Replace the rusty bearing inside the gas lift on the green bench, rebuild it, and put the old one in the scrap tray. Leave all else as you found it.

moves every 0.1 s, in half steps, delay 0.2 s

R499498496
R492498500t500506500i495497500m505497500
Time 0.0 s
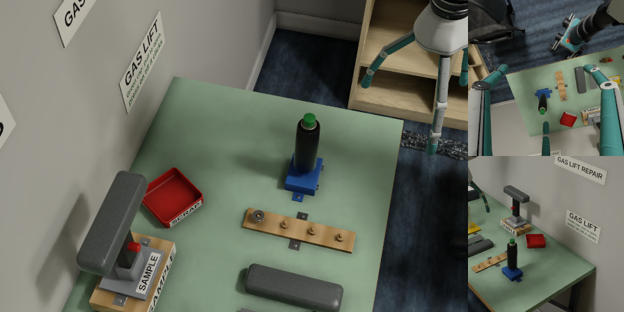C553 R571694419500600500414500450175t500404700i583548700m417548700e658639413

R482498508500498500500t500512500i490494500m510494500
R462498524500496500500t500512500i490494500m510494500
R435498541500494500500t500511500i491495500m509495500
R413498558502490500500t500511500i490495500m510495500
R394500568502490500500t500511500i491495500m509495500
R387506575502488500500t500511500i491495500m509495500
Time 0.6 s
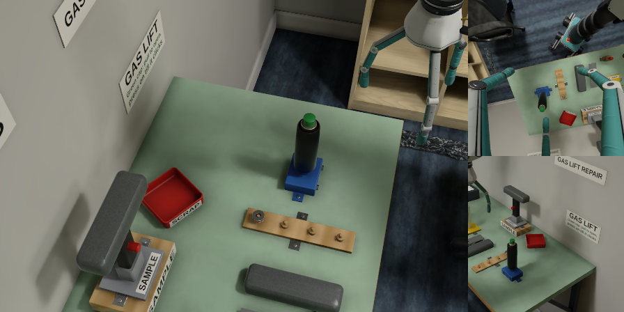C553 R565694423500600499415500448147t500421700i569540700m431540700e649638416

R384514576502486500500t500511500i491494500m509494500e382510523
R389530573502486500500t500511500i491494500m509494500e388518522
R394550568502486500500t500511500i490494500m510494500
R409576559502488500500t500511500i490495500m510495500
R425598549t500511500i490495500m510495500
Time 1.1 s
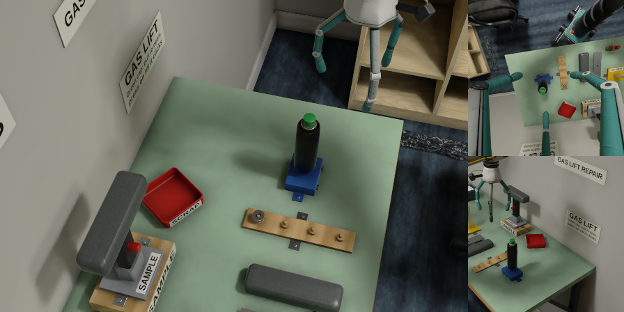C553 R543697438501600499420500441110t500440700i554531700m446531700e626640420

R447612535t500512500i490494500m510494500
R467616521t500512500i490494500m510494500
R481602510t500512500i490494500m510494500
R491578502t500512500i489494500m511494500
R496548499t500511500i489494500m511494500
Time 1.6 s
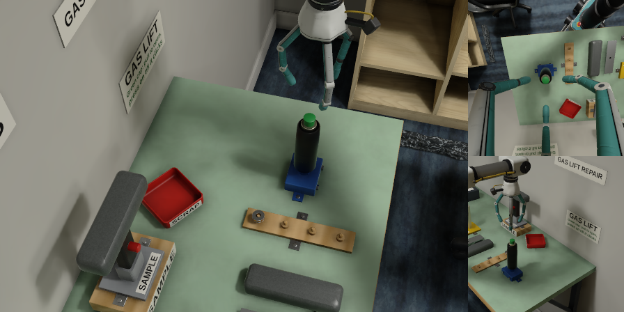C553 R530717447501600500422500437072t500459700i538522700m462522700e616650426

R498524498t500506500i495497500m505497500
Rt500503500i495497500m505497500
Rt500504499i495497499m505497499
Rt500510498i488493497m512493497
Rt500499500i499499500m501499500
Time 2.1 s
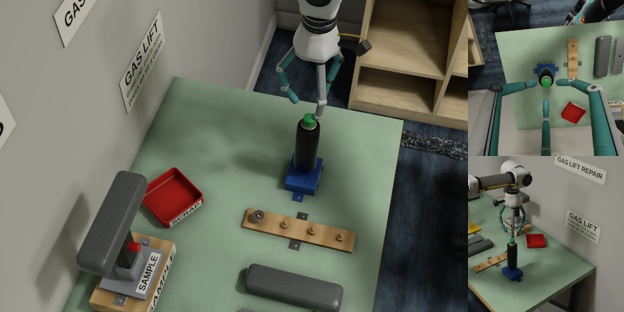C553 R530726448500600500422500437045t500472700i526515700m474515700e617652427

Rt500496501
hold
Ri502501500m498501500
hold
hold
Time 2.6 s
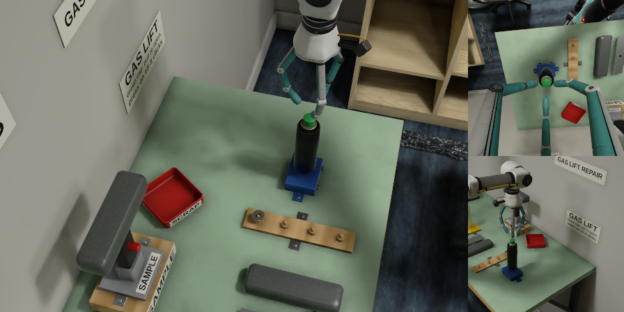C553 R530726448500600500422500437042t500473700i524513699m476513699e617652427

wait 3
R499496494
hold
hold
R499496496
hold
hold
R499512496t500503500i498499500m502499500
R499528496t500505499i494497499m506497499
R501546496t500502500i499499500m501499500
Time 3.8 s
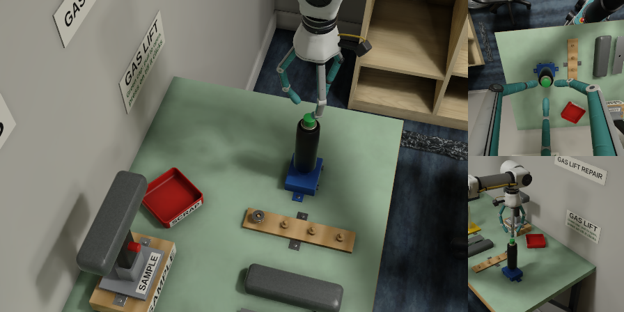C553 R530726447500600500422500437041t500473700i524513699m476513699e617652427

R501554496i500500501m500500501e502516509
R501554496i501501501m499501501e502520511
R499546496e500516508
R499530496
R500516498
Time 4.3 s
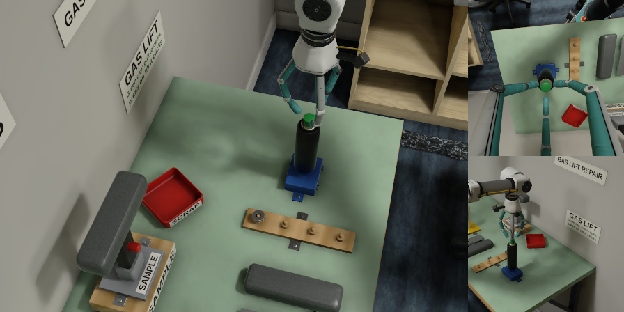C553 R530735447500600500422500437036t500476700i521512700m479512700e617655429

hold
Rt500503500i497498500m503498500
Rt500505500i495497500m505497500
Rt500505500i495497500m505497500
Rt500505500i495497500m505497500
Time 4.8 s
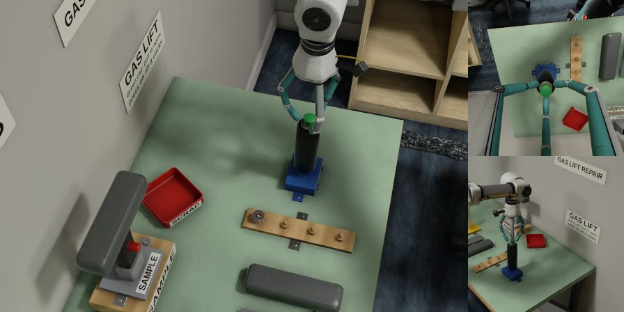C553 R530738447500600500422500437032t500477700i519511700m481511700e617656429

R499496496t500505500i495497500m505497500
Rt500505500i495497500m505497500
Rt500506500i499499500m501499500
Rt500507497i491495496m510494496
Rt500514494i482489492m519489491
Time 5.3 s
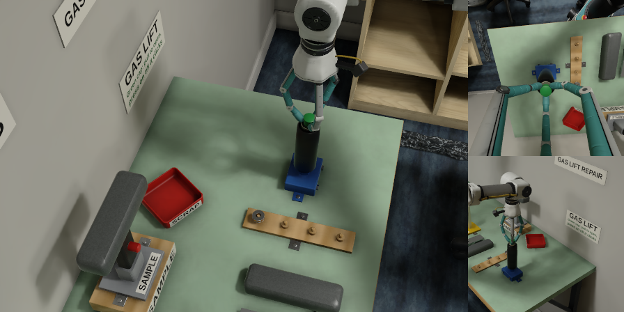C553 R530738447500600500422500437019t500485700i513508700m485508701e617656429

Rm520489491
Rm519490492
hold
hold
Rm518491493
hold
R499494496
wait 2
R499486496
R499476496
R499466496t500514495i482489492m520491492
R499460496t500516495i480487491m523489491
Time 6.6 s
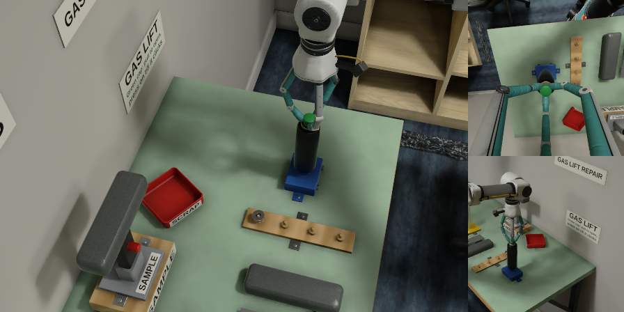C553 R530738447501600500422500437017t500486699i512507699m486507700e617655429

R501474496t500512496i482490493m518490493
Rm517489493
hold
Ri481491492
hold
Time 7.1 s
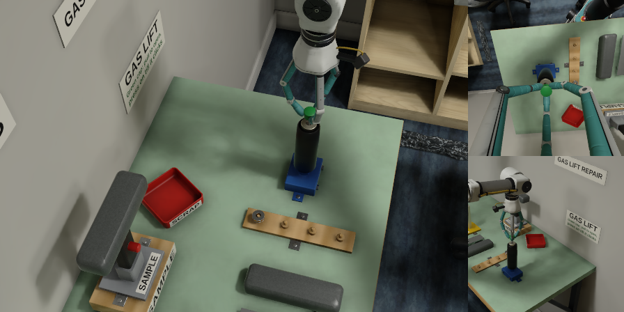C553 R530733447500600500422500437016t500486699i513507700m488509700e617654428

hold
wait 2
R498500498
R498502498
hold
Ri481492492m517488492
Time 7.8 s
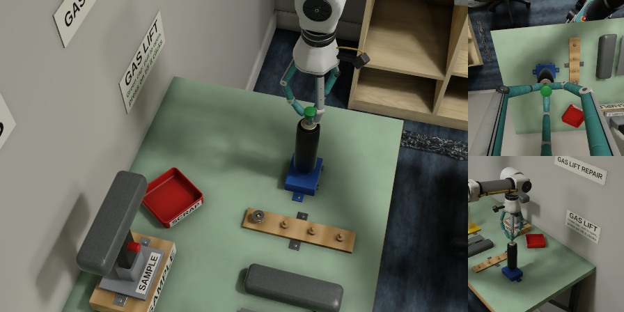C553 R530733447500600500422500437016t500486699i513507699m488508700e617654428

hold
hold
R500484490t500510497i483492494m516490494
R501474478i485492494m516491494
R503472443t500509497i486492494
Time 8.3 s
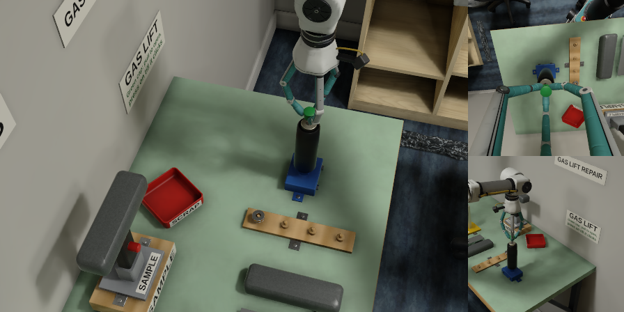C553 R530733447500600500422500437016t500486699i512508699m486508700e617654428

R507480407m515491494
R507496377i486493495
R507514360t500509498m514492495
R507542360t500508498i487493495
R509570371
